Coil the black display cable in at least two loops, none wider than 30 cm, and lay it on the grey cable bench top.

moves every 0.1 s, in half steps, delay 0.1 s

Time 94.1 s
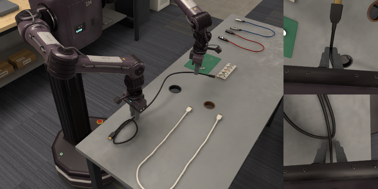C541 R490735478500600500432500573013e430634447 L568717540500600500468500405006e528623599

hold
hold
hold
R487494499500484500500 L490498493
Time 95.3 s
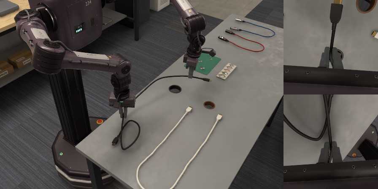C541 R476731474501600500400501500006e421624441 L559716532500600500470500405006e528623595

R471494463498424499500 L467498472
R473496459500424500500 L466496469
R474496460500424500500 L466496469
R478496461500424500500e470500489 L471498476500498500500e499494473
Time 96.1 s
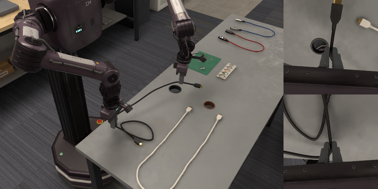C541 R467729458501600500460500408007e408619436 L546716520499600500472499404006e528621588

R517500462499424502500 L491498500
R518500464497434501500 L494498504
R519498469498446499500e515502505 L497498507
R513500477500458500500e512512503 L500498509503498499500
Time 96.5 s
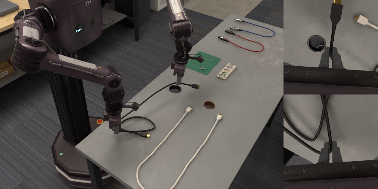C541 R471729450500600500514500401007e409620437 L543716519500600499473499404006e528621588

R507500484497470501500e512512503
R502500490497484501500e510508502 L501496507
Re508504501
L503498508
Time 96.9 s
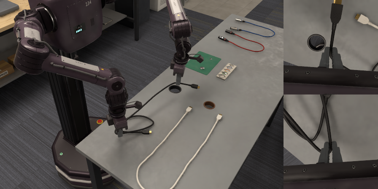C541 R474729447501600500536500407007e410621437 L543716519499600499474499403006e527621588

R495500498
R494500499 L505500509
R489502506499512502500 L506506511501502498500
R484506517499526502500 L507516514501504498500
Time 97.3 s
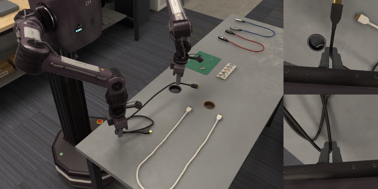C541 R474729447501600500535500406007e410621437 L543716519499600499474499404006e528621588

R477510527499540502500 L508526517
R473512536499552502500 L509534519501504498500
R471512540499556502500 L511538520501506498500
R471512540497556501500 L511538520501506498500
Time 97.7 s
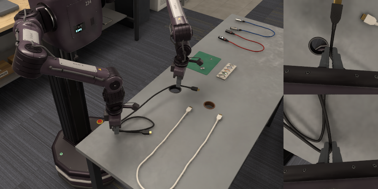C541 R470732454500600500503500400007e408624436 L544723522499600499471499404006e528623589

R474510532499546502500e502514501 L508530517501504498500
R483506523500532500519e504508502 L507520514502504496500
R490502513500518500500 L505510509
hold
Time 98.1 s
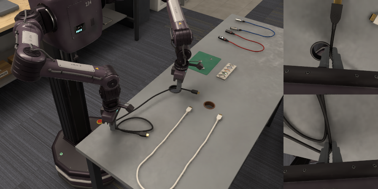C541 R466733460500600500473500404007e407627435 L545729524500600500468500405006e528627589

hold
hold
hold
R499496502500502500500
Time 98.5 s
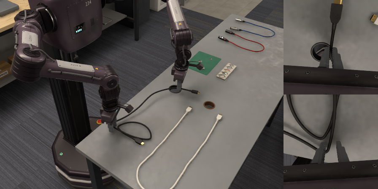C541 R466734460500600500472500404026e406627435 L546729524501600500468501405006e528627589

R499478502500510500500
R502458505500522500500
R509448513500550500500
R518448519500576500503
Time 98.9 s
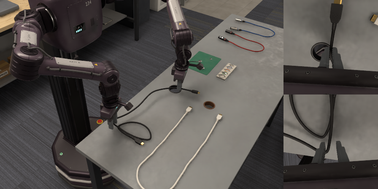C541 R466728461500600500459500409026e405626435 L546729524501600500468501405006e528627589

R526460525499588502500e529496509
R532476530499592502500e545484516
R534486531500594500500e546488519
R533490533500596500500e547490522
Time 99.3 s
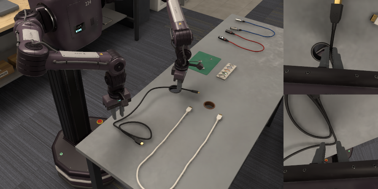C541 R473720466499600500411499455026e411623436 L546729524501600500468501405006e528627589

R532496532500596500500e546498521
R532498530498594499500e545496523 L497498501500500500500
R531500529500596500500e544500524
R531502529500592500500e536508518 L497498501
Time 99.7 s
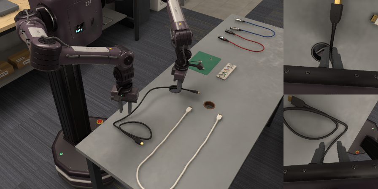C541 R481720473499600499404499527029e420622441 L546729524501600500468501405006e528627589

R526502525501574498500e531504519
R517502516500554500500e524498515
R507500508500528500500e514502508
Re508502506
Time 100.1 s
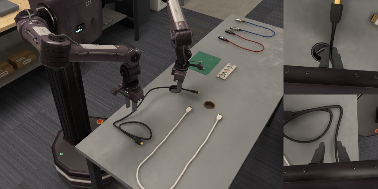C541 R486720477499600500429499570029e426622445 L546729524501600500468501405006e528627589

hold
hold
hold
hold
R491506505499510497500
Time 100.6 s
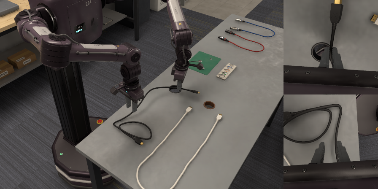C541 R486720477499600500429499571029e427622445 L546729524501600500468501405006e528627589

R483516508499518497497
R478526510500524500500
R477536512500526500500
R483544508501522498500
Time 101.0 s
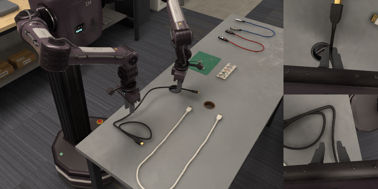C541 R483725479500600500440500580026e426625444 L546729524501600500468501405006e528627589

R492546503501516498500
R497538501500510500500
R497526501500504500475
R497512501
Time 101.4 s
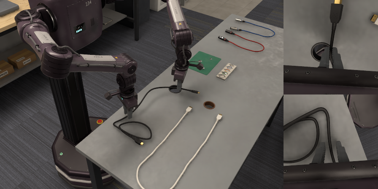C541 R482734480500600500449500586019e426631444 L546729524501600500468501405006e528627589

hold
hold
hold
hold
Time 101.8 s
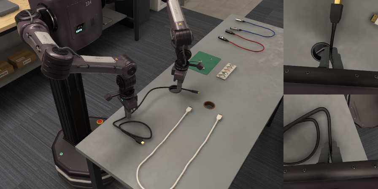C541 R482735480500600500449500586006e426632444 L546729524501600500468501405006e528627589

R487496499500484500500 L493496492
R476492494500464500500e490480493 L484492482500498500500
R467486485497446501500 L476490471
R463482479497430501500 L472488465500496500500
